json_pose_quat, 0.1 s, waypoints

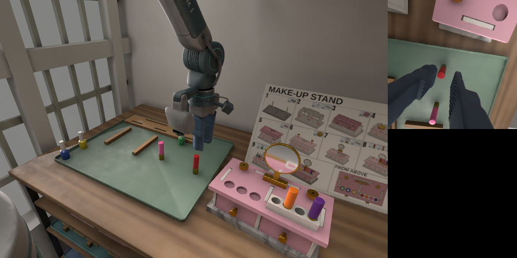R 572 -128 137, 0 -1 -100, -100 6 0, 27. Base. Camera 111 -376 483, 75 44 -49, 52 -85 4
{"arm": {"position": [0.572, -0.128, 0.137], "rotation": [0.006, 0.684, -0.729, 0.003], "gripper": 0.027}, "base": [0.000, 0.000, 0.000]}

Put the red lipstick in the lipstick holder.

{"arm": {"position": [0.582, -0.109, 0.103], "rotation": [0.001, 0.684, -0.729, 0.003]}, "base": [0.000, 0.001, 0.000]}
